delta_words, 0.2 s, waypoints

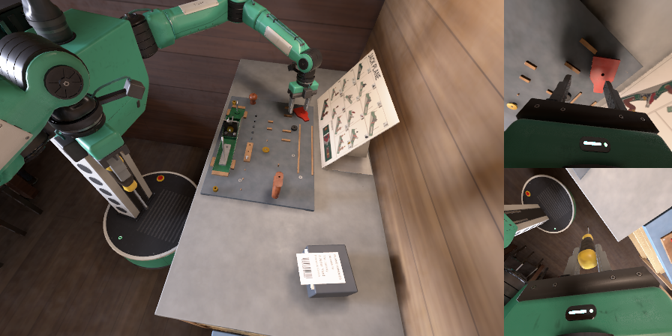R -246 381 269, 0 100 1, 78 1 -62, 28. L 229 659 808, -1 100 -8, 94 3 34, 64. Base. Camera 716, 3 81 59, 100 -4 0

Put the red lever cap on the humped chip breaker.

R right 0 tipaway 0 close 28 L right 23 down 3 away 7 tipaway 4 ccw 2 B500500500
